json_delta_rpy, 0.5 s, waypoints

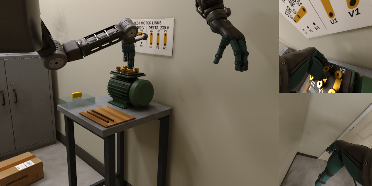R 629 -67 277, 3 3 -100, -7 -100 -3, 96, tips 15 -12 123, 21 106 124, 4 106 125, -13 107 122. L 559 506 186, 0 1 -100, -42 -91 -1, 15, tips 15 -30 124, 24 -60 126, 6 -60 125, -10 -40 66. Base. Camera 31 -580 370, 46 85 -26, 88 -47 2

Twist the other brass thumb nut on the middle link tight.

{"right": {"position": {"x": -0.2, "y": 0.3, "z": 0.1}}, "left": {"position": {"x": -0.1, "y": 0.2, "z": -0.3}, "rotation": {"roll": 0.0, "pitch": 0.2, "yaw": -39.4}, "grip": 0.00, "thumb": {"thumb_x": 2.2, "thumb_y": -25.5, "thumb_z": -8.9}, "index": {"index_x": -2.9, "index_y": 13.8, "index_z": -4.8}, "middle": {"middle_x": -0.7, "middle_y": 10.1, "middle_z": -4.6}, "ring": {"ring_x": 0.0, "ring_y": 0.0, "ring_z": -5.3}}, "base": {"forward": -0.1, "left": 0.0, "turn_left": 0.0}}
